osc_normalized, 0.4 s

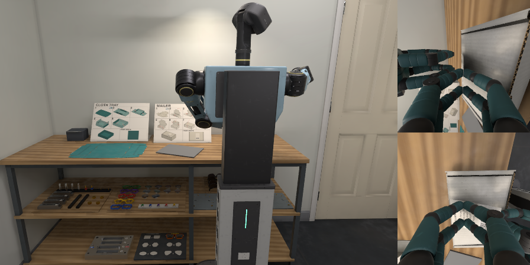R 496 -174 138, -1 0 -100, -100 -3 1, 0, tips 19 -7 130, 19 6 131, -19 7 130, -19 -6 130. L 430 -151 131, 86 3 -50, -50 -1 -86, 0, tips 18 5 130, 19 -7 131, -19 -7 130, -19 4 131. Base. Camera -1015 217 514, 97 -3 -25, -3 -100 1

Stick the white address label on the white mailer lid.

[-0.014, 0.074, -0.189, 0.000, 0.000, 0.000, 1.00, 0.000, 0.000, 0.000, 0.000, 0.000, 0.000, 0.000, 0.000, 0.000, 0.000, 0.000, 0.000, -0.070, -0.003, -0.098, -0.007, 0.120, 0.006, 1.00, 0.000, 0.000, 0.000, 0.000, 0.000, 0.000, 0.000, 0.000, 0.000, 0.000, 0.000, 0.000, 0.000, 0.000, 0.000]
